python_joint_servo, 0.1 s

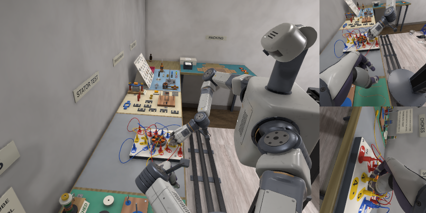R joints 73 59 -124 133 -18 -52 40, 424 -171 47, 64 -24 -73, 35 94 0, 0, tips 13 38 123, 16 58 126, 6 43 66, -10 41 58, -21 40 53. L joints 54 72 -69 122 115 -59 -21, 343 180 156, -45 -21 -87, -42 91 0, 8, tips 15 -31 125, 15 -63 125, 6 -43 74, -10 -40 66, -21 -39 59. Torso joints 718. Base. Camera 300 658 744, 21 -85 -48, -97 -25 3
right.servo_j([1.271, 1.031, -2.164, 2.323, -0.308, -0.900, 0.693])
right.gripper.move(0.000)
right.move_thumb(0.013, 0.038, 0.123)
right.move_index(0.016, 0.058, 0.126)
right.move_middle(0.006, 0.043, 0.066)
right.move_ring(-0.010, 0.041, 0.058)
right.move_little(-0.021, 0.040, 0.053)
left.servo_j([0.950, 1.262, -1.200, 2.121, 2.014, -1.021, -0.359])
left.gripper.move(0.008)
left.move_thumb(0.015, -0.031, 0.125)
left.move_index(0.015, -0.063, 0.125)
left.move_middle(0.006, -0.043, 0.074)
left.move_ring(-0.010, -0.040, 0.066)
left.move_little(-0.021, -0.039, 0.059)
torso.move(0.718)
base.move(0.000, 0.000, 0.000)

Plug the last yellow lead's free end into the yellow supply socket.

right.servo_j([1.271, 1.030, -2.162, 2.334, -0.308, -0.919, 0.680])
right.move_thumb(0.020, 0.073, 0.103)
right.move_index(0.024, 0.020, 0.103)
right.move_middle(0.006, 0.043, 0.064)
right.move_little(-0.021, 0.041, 0.052)
left.servo_j([0.953, 1.262, -1.198, 2.122, 2.014, -1.023, -0.356])
left.gripper.move(0.007)
left.move_index(0.015, -0.064, 0.125)
left.move_little(-0.021, -0.039, 0.060)
